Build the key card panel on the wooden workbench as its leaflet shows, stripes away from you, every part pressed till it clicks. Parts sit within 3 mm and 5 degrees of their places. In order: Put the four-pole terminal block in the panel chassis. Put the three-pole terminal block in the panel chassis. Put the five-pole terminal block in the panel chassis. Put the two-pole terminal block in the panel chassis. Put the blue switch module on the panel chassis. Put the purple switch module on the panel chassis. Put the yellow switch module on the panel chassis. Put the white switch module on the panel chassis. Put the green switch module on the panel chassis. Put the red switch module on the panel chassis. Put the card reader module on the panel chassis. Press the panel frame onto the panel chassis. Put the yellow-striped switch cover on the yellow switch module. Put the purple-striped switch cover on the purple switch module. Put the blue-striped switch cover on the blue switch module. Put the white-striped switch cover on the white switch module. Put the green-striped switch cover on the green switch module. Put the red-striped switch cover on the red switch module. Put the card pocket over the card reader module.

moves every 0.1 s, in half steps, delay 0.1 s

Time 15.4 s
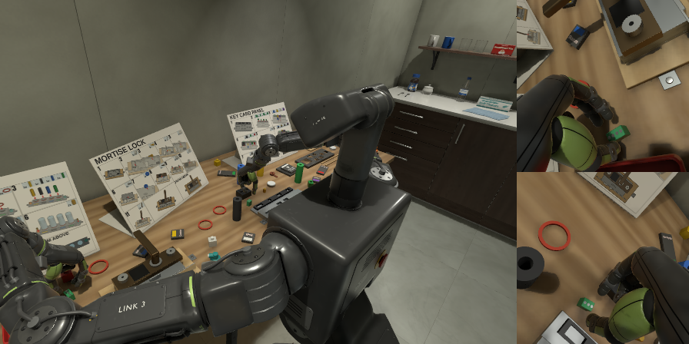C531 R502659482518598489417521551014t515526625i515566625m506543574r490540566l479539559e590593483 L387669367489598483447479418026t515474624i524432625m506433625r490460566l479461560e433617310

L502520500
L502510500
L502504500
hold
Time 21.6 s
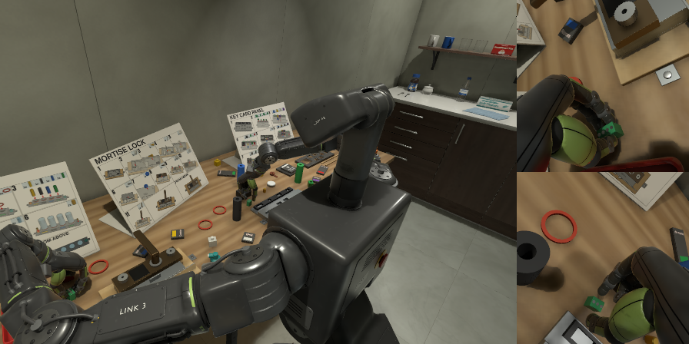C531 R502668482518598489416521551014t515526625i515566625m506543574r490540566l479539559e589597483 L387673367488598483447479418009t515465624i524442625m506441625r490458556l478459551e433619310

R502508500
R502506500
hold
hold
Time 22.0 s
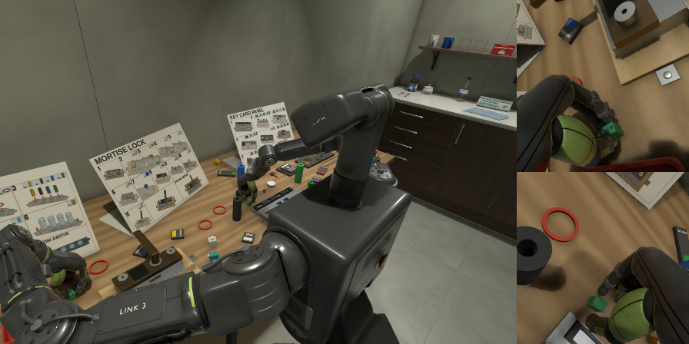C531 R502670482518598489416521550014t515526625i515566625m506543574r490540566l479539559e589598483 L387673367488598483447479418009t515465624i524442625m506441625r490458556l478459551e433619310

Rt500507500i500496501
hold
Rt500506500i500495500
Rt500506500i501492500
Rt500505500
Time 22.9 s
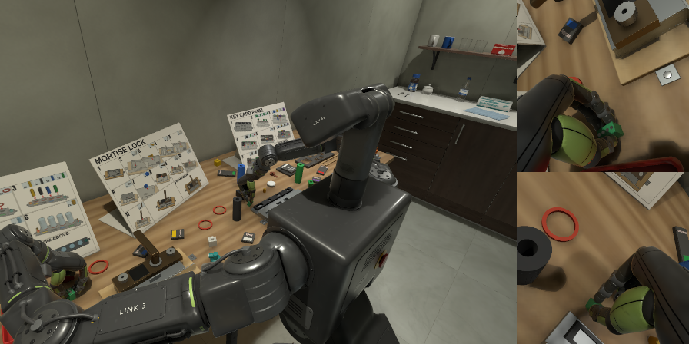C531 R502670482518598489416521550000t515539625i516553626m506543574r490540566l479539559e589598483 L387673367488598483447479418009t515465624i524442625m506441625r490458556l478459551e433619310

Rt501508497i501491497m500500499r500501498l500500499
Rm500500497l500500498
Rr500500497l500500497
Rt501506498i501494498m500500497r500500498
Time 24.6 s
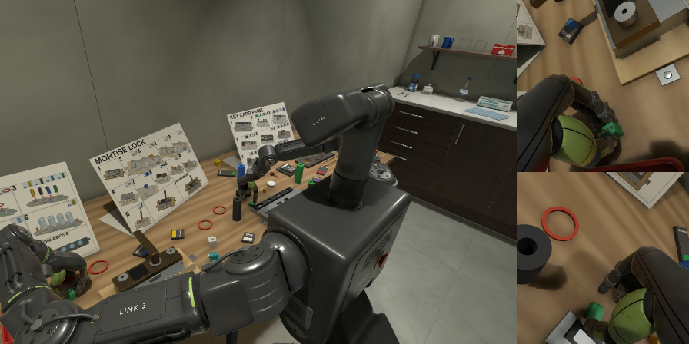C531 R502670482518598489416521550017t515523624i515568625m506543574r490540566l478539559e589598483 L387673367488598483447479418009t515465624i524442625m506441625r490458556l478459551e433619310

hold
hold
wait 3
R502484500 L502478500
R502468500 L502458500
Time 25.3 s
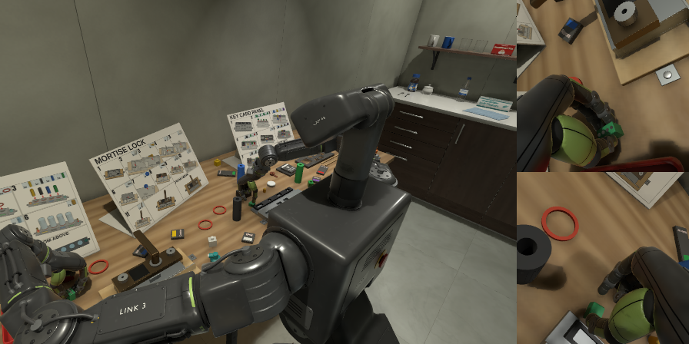C531 R502670482518598489416521551014t515526624i515568625m506543574r490540566l478539559e589598483 L387672367488598483447479418009t515465624i524442625m506441625r490458556l478459551e433618310

R502454500 L502438500
R502450500e506476499 L507424503500498500500
R502456498e500476498 L526420519500488500500
R504468497 L546424538498478500500
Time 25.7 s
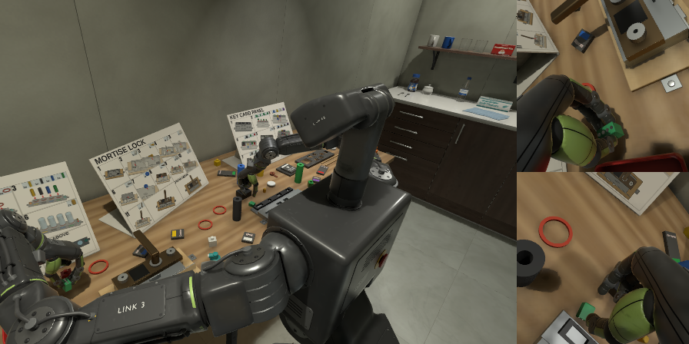C531 R502660483518598490416520551014t515526624i515568625m506543574r490540566l478539559e590593483 L388658368488598483448479417009t515465624i524442625m506441625r490458556l478459551e432614308

R504482497 L566438552498468500500
L578456562500460498500t503481493m500511495r500499500e502490489
L581468567502458498500e500492498
L581472567502458500500
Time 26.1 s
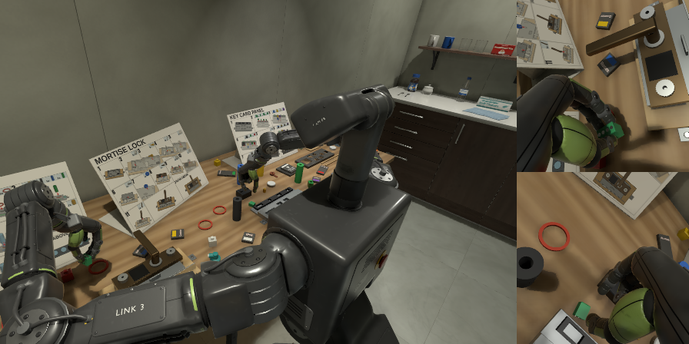C531 R502657482518598489416521551014t515526624i515568625m506543574r490540566l478539559e590592483 L403647380493598479471478407009t516465624i524442625m507441625r490458556l478459551e432611306

L583478567500458500500
L585478566500456498500
L583478567502456498500
L583480567502456498500
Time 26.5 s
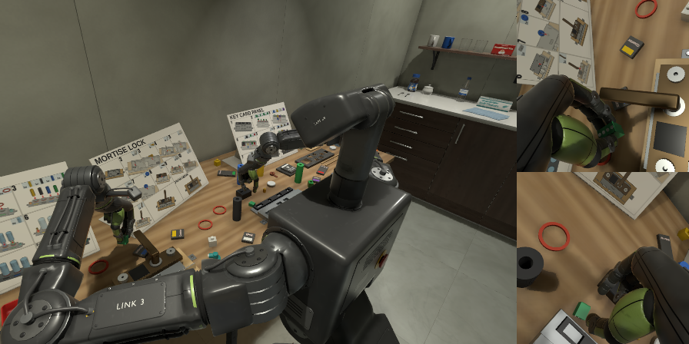C531 R502657482518598489416521551014t515526624i515568625m506543574r490540566l478539559e590592483 L421642395500598478503478402009t516465624i524442625m507442625r490457556l478459551e431612313

L585484566500456498500
L583484567500456500500
L583488567500456500500
L585492566502458500500e505492593
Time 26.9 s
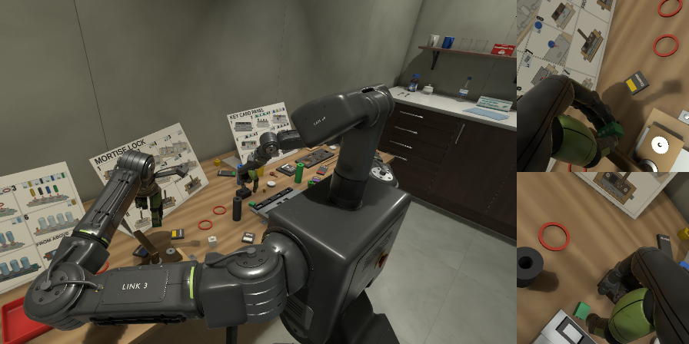C531 R502657482518598489416521551014t515526624i515568625m506543574r490540566l478539559e590592483 L440639410507598480534479409009t516465624i524442625m507442625r490457556l478459551e430611330

L584502565500458500500e512492598
L580514563500458500500
L568540556502462500500
L553566540502472500500
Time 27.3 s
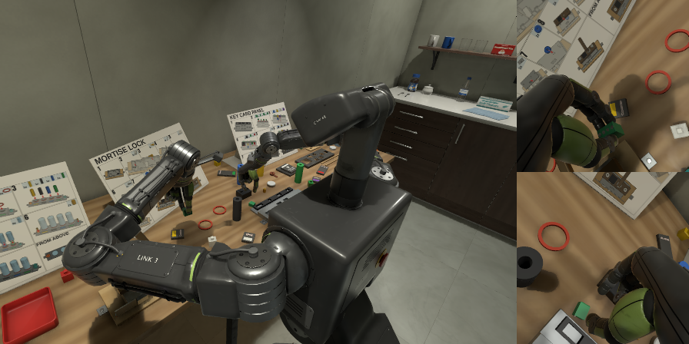C531 R502657482518598489416521551014t515526624i515568625m506543574r490540566l478539559e590592483 L458641425513598484561479424009t516465624i524442625m507442625r490457556l478459551e434612351

L531580520500484500500
L511582506
L502566500502498498500
L501544496
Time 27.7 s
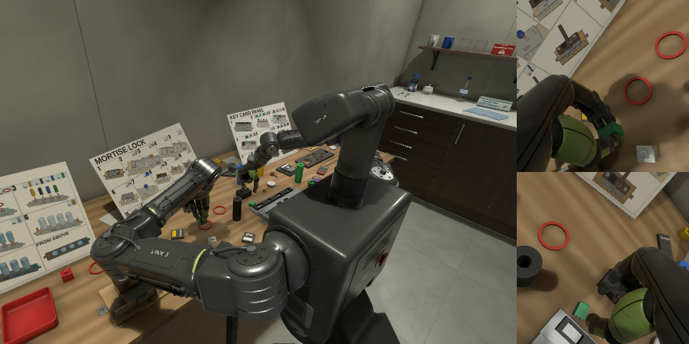C531 R502657482518598489416521550014t515526624i515568625m506543574r490540566l478539559e590592483 L463659430515598484569479431009t516465624i524442625m507442625r490457556l478459551e437621353

L501522496
hold
hold
hold
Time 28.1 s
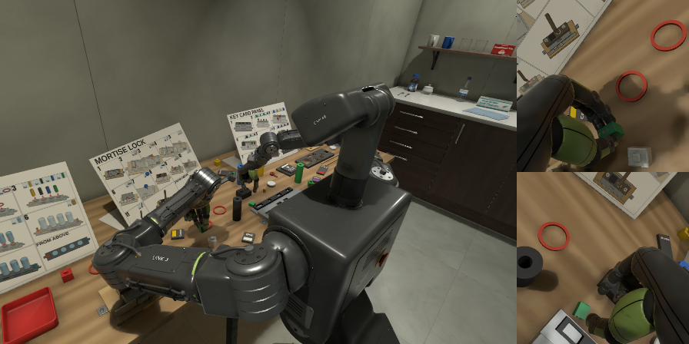C531 R502657482518598489416521551014t515526624i515568625m506543574r490540566l478539559e590592483 L464663430515598485569479431009t516465624i524442625m507442625r490457556l478459551e438623353

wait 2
R497496496 L497498496
hold
L499498496
hold
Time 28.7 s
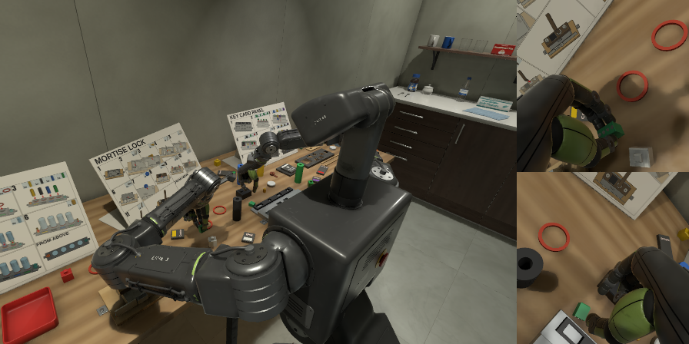C531 R502657482518598489416521550014t515526624i515568625m506543574r490540566l478539559e590592483 L463663429515598485569479431009t516465624i524442625m507442625r490457556l478459551e437623352

hold
R501496496506488499500t500496500i500504500
R501494496512474498500
R503492493518458498500
R504490491524446499500
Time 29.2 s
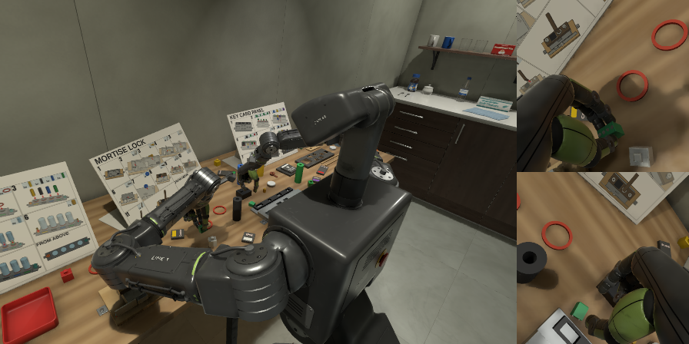C531 R502657482520598498410519540019t515523624i515571625m506543574r490540566l478539559e591592483 L463663429515598485569479431009t516465624i524442625m507442625r490457556l478459551e437623352

R507490493529440502500
R509490492529438504500
R511492492528440507500
R511492494527442511500
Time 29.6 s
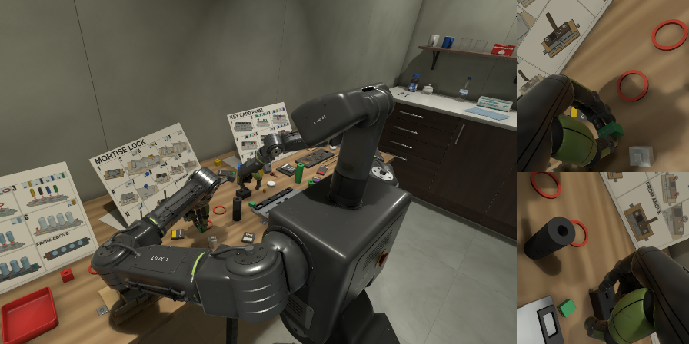C531 R503655482513595527401513499020t515522624i515572625m506543574r490540566l478539559e596592482 L463663429515598485569479431009t516465624i524442625m507442625r490457556l478459551e437623352

R511492494525440513500e547504492
R511492496524440516500e549504490 Le498494502
R511492496522442518500e549508488
R511496496520442520500
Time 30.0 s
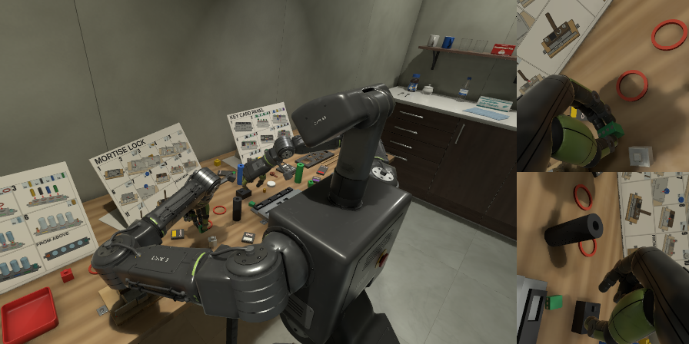C531 R505653482486588545410507457020t515522624i515572625m506543574r490540566l478539559e607594480 L463663429515598485569479431009t516465624i524442625m507442625r490457556l478459551e437622352

R512498498517446521500
R511500502512452520500
R509506502512456520500
R508518500510456520500e523544491 Le500498500
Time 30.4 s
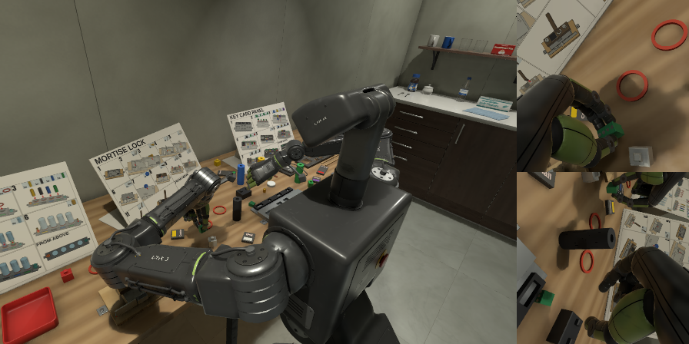C531 R506653482455578543432502426020t515522624i515572625m506543574r490540566l478539559e616598477 L463663429515598485569479431009t516465624i524442625m507442625r490457556l478459551e437622352

R506526501507464517500e515546493
R504534501504480511500
R502530498503492504500
R499516496
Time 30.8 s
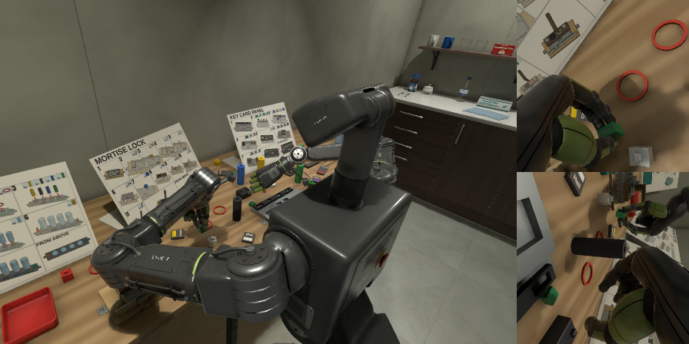C531 R506660482439571535449499414020t515522624i515572625m506543574r490540566l478539559e618605476 L463663429515598485569479431009t516465624i524442625m507442625r490457556l478459551e437622352

hold
hold
R502480498500508500500 L500482498m498511494
R504466501500516500500 L500468498
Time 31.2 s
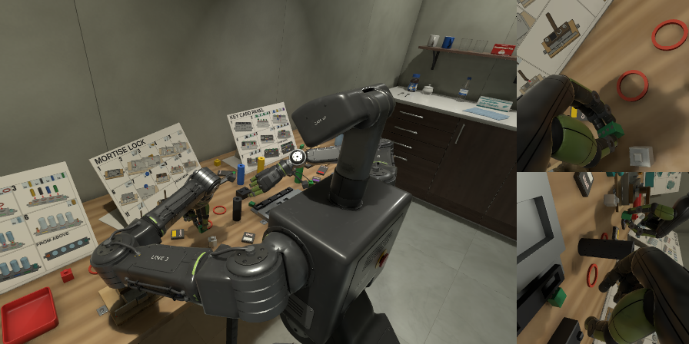C531 R506661482439571535449500414020t515522624i515572625m506543574r490540566l478539559e618605476 L463663429515598485569479431009t516465624i524442625m507442625r490457556l478459551e437622352

R507472503500526498500 L502468498
R509488502500532498500e508478498 L501476496
R509492502500536498500 L499480496
R507494505498536498500 L500486498m500510495
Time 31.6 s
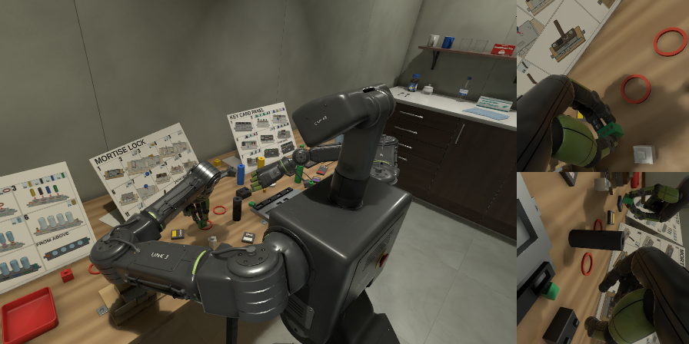C531 R508656484449572547432500426020t515522624i515572625m506543574r490540566l478539559e621601475 L463657429515598485569479431009t516465624i524442625m506442624r490457556l478459551e436619353

R507496505498538498500e505512497 Le501496504
R507498505498538498500
R510498508500544498500e496528499 L500498498
R511498512500554498500
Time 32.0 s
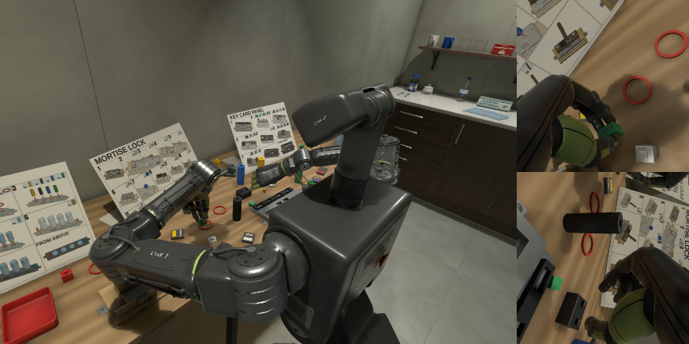C531 R511656486465573558414500449020t515522624i515572625m506543574r490540566l478539559e621604475 L463656429515598485569479431009t516465624i524442625m506442625r490457556l478459551e436619353

R511500514498562500500
R509498516498564500500
R509498514500564500500
R509500514500566500500
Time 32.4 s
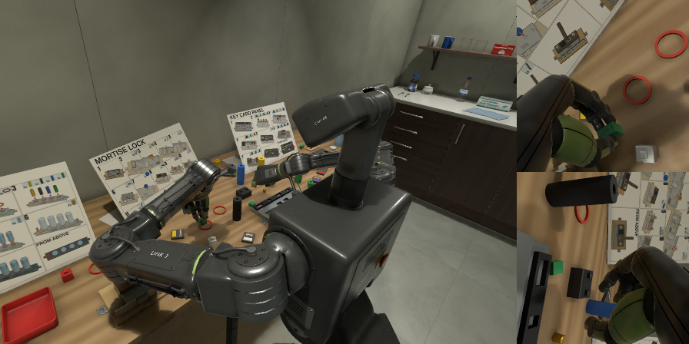C531 R514656490495575566400500493020t515522624i515572625m506543574r490540566l478539559e613610478 L463656429515598485569479431009t516465624i524442625m506442625r490457556l478459551e436619353

R507502513498564498500
R504502511498564498500
R504500509498564498500e415512513
R502500508498564498500e412504510
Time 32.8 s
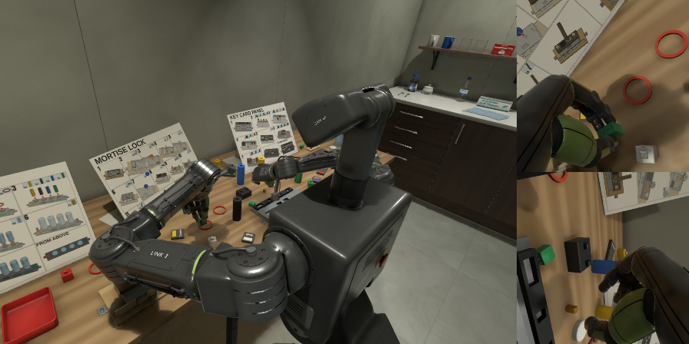C531 R517657493526576559408499540020t515522624i515572625m506543574r490540566l478539559e597614481 L463656429515598485569479431009t516465624i524442625m506442625r490457556l478459551e437619353

R499500506500564500500e415508505
R499502504500564500500
R496502503498564500500e422510495 Lt501481493
R496502499496564501500e418464498
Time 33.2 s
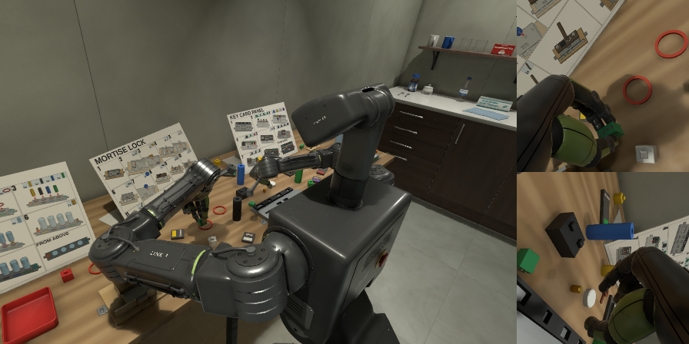C531 R518658494549578539438499579020t515522624i515572625m506543574r490540566l478539559e580616481 L463656429515598485569479431009t516465624i524442625m506442625r490457556l478459551e437619353

R494500499498564500500e420424500
R494498499500564502500e419418492
R493498497500564502500e426432486
R491498496501564504500e431448479 Le500504500
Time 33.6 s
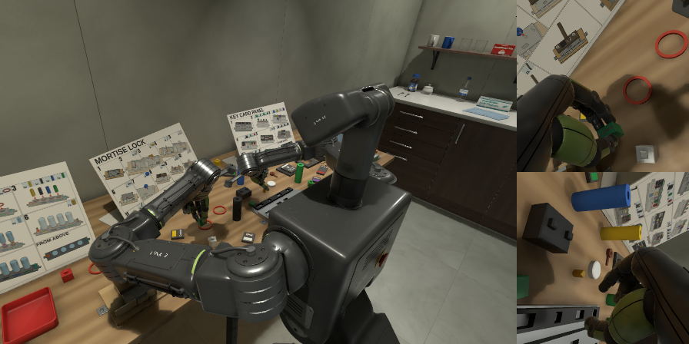C531 R517659493561579511482500598020t515522624i515572625m506543574r490540566l478539559e563601480 L463656429515598485569479431009t516465624i524442625m506442625r490457556l478459551e437619353

R491500494501564504500e436464476
R490500492501564504500e442474475
R490500492501564504500e446480474
R492500491501562504500e450486475
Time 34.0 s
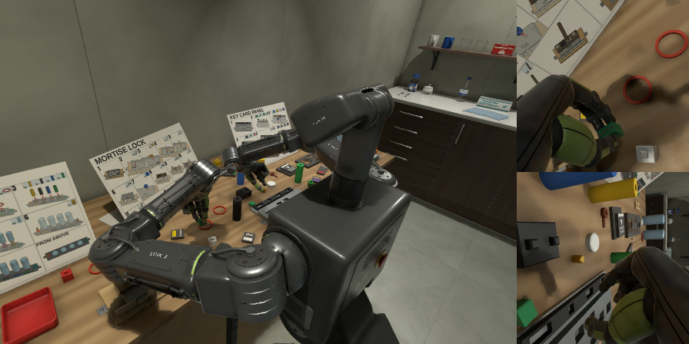C531 R514659491557580482531500595020t515522624i515572625m506543574r490540566l478539559e550594475 L463656429515598485569479431009t516465624i524442625m506442625r490457556l478459551e437619353

R492502491500560502500e458496476
R494500491500556502500e463500479
R496500491502548502500e472498481
R496500493502534502500e477502486
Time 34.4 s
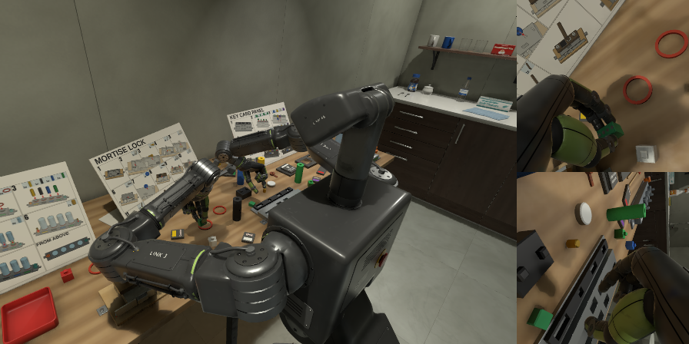C531 R512660488542581460570500572020t515522624i515572625m506543574r490540566l478539559e543592470 L463656429515598485569479431009t516465624i524442625m506442625r490457556l478459551e437619353

R499500494500520502500e488502492
R502498498
R502496500500502500500
hold
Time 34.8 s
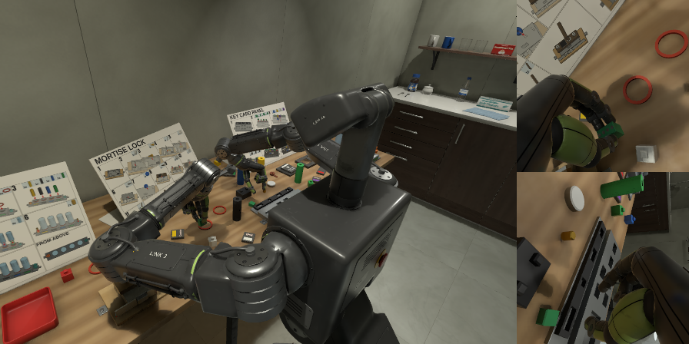C531 R511660488536582455578500562020t515522624i515572625m506543574r490540566l478539559e542592470 L463656429515598485569479431009t516465624i524442625m506442625r490457556l478459551e437619353

hold
Lt500481493m499509496
hold
R504500497
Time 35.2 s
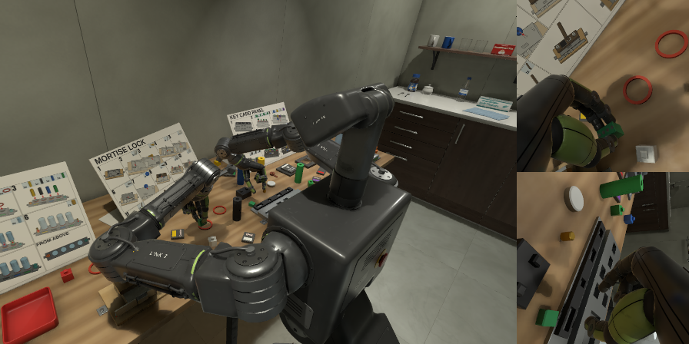C531 R511660488536582455579500562020t515522624i515572625m506543574r490540566l478539559e542592470 L463656429515598485569479431009t515465624i524442625m506442625r490457556l478459551e437619353

hold
R504498497
hold
hold
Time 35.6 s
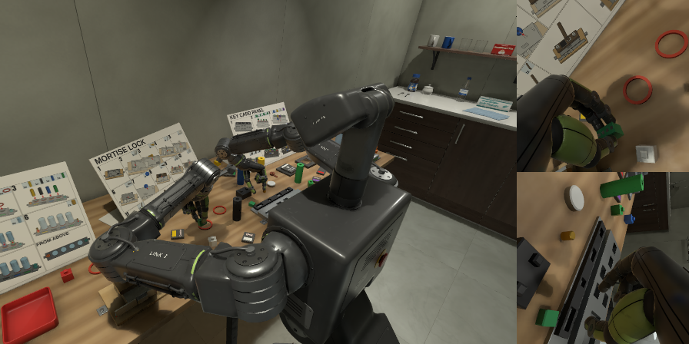C531 R511661487536582455579500562020t515522624i515572625m506543574r490540566l478539559e542592470 L463656429515598485569479431009t515465624i524442625m506442625r490457556l478459551e437619353

hold
B499505501
B497512503
B497513504
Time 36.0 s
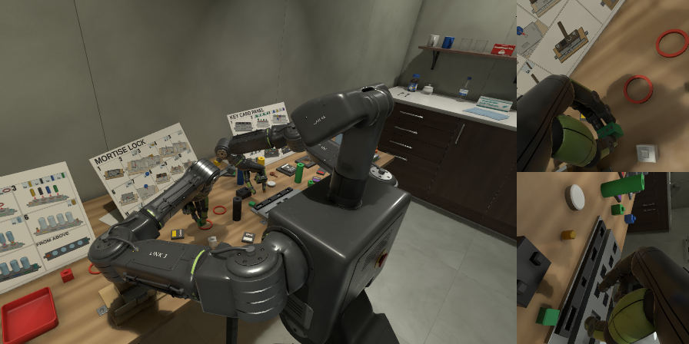C531 R510661486536582455578500562020t515522624i515572625m506543574r490540566l478539559e540592468 L462656428515598485569479431009t515465624i524442625m506442625r490457556l478459551e435619351

L498498492 B499507503
hold
hold
L505498505498500502500
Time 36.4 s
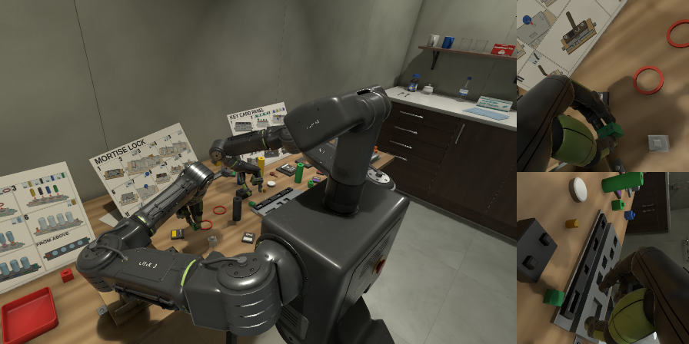C531 R508661483536582455578500563020t515522624i515572625m506543574r490540566l478539559e538592466 L460656425516598485570479431009t515465624i524442625m506442625r490457556l478459551e434619349

hold
hold
hold
hold
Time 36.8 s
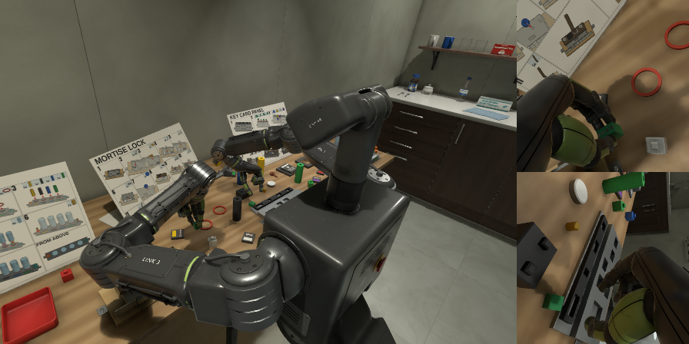C531 R508661483536582455578500563020t515522624i515572625m506543574r490540566l478539559e539592466 L460656425515598485570479432009t515465624i524442625m506442625r490457556l478459551e434619349

L502498500
hold
R502496498
R502492498
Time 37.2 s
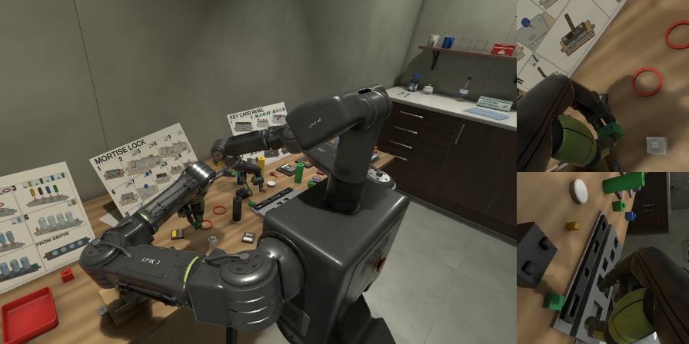C531 R508661483536582455578500563020t515522624i515572625m506543574r490540566l478539559e539592466 L460656425515598485570479432009t515465624i524442625m506442625r490457556l478459551e434619349

R502488500
hold
hold
R502498498500498500500 L499498496
